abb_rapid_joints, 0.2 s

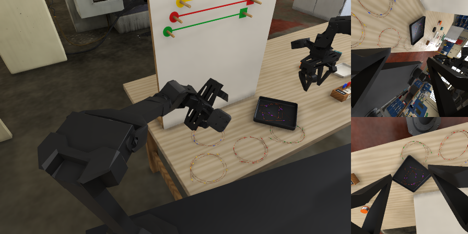R joints 39 7 95 2 80 28, 350 -221 988, -5 1 -100, -19 98 2, 66. L joints 38 -8 125 58 31 -168, 330 145 1000, 23 -74 -63, 19 -61 77, 66. Camera -156 424 1476, 71 -20 -67, -31 -95 -5
T_ROB_R: MoveAbsJ [39.4,6.7,94.8,2.5,80.3,27.8], vmax, fine, tool0;
T_ROB_R: g_MoveTo 65.6;
T_ROB_L: MoveAbsJ [38.1,-8.2,125.2,58.0,31.4,-167.6], vmax, fine, tool0;
T_ROB_L: g_MoveTo 66.0;

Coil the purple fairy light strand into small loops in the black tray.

Stop;
